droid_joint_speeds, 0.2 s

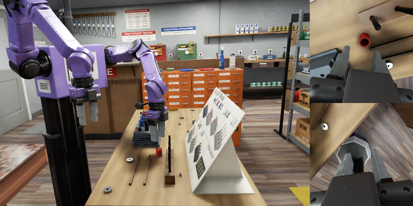R joints 157 10 5 119 -6 -47 33, 442 -245 228, 0 0 -100, -10 -99 0, 38. L joints 102 -7 41 56 115 71 -155, 578 -4 100, -2 0 -100, 0 -100 0, 46. Torso joints 827. Base. Camera 1084 -742 474, -55 80 -25, 83 56 -5

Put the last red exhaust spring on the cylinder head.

[-0.01, 0.01, 0.00, -0.01, 0.00, 0.00, -0.01, 0.59, -0.12, -0.08, -0.02, -0.18, -0.03, 0.03, 0.00, 0.51, 0.000, 0.000, 0.000, 0.00]
